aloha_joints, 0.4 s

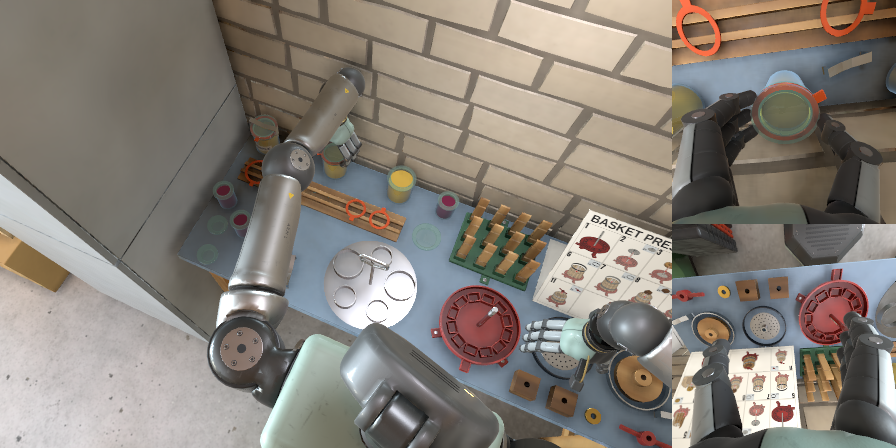R joints 143 63 -127 142 -80 23 73, 351 -291 267, -1 0 -100, 0 100 0, 126, tips 0 -75 145, 23 74 147, 0 74 147, -23 74 147. L joints 92 20 -125 32 -72 30 5, 694 364 105, -1 0 -100, 19 98 0, 74, tips 0 47 145, 23 -39 146, 0 -44 146, -23 -38 146. Torso joints 779. Base. Camera 8 40 1291, 37 18 -91, 41 -91 -1
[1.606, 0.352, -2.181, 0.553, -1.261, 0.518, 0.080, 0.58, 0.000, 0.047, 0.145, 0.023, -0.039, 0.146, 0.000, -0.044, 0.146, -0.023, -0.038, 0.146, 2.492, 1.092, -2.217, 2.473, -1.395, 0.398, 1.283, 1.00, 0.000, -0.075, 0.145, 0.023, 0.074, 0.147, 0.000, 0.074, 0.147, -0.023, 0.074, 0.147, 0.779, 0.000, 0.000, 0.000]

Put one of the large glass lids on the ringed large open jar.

[1.605, 0.354, -2.181, 0.553, -1.260, 0.517, 0.080, 0.73, 0.000, 0.058, 0.145, 0.023, -0.054, 0.146, 0.000, -0.055, 0.146, -0.023, -0.054, 0.146, 2.492, 1.093, -2.217, 2.474, -1.395, 0.398, 1.283, 1.00, 0.000, -0.075, 0.145, 0.023, 0.074, 0.147, 0.000, 0.074, 0.147, -0.023, 0.074, 0.147, 0.779, 0.000, 0.000, 0.000]
